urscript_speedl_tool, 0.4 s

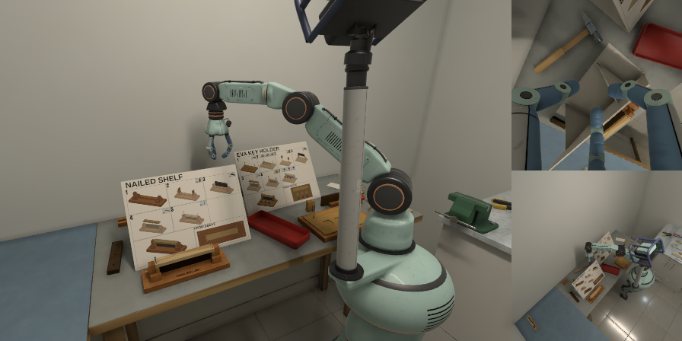R -154 341 1083, 0 100 -1, 55 -1 -83, 37, tips 0 -33 145, 20 12 143, -21 12 143. Base. Camera 634, 0 35 94, 100 0 0

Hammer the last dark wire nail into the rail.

speedl(in_tool([0.016, -0.105, 0.200, -0.01, 0.00, -0.08]), a=5)
rq_move(159)
set_thumb([0.000, -0.001, 0.002])
set_index([0.013, 0.008, 0.002])
set_middle([-0.012, 0.005, 0.002])
set_base([0.000, 0.000, 0.000])
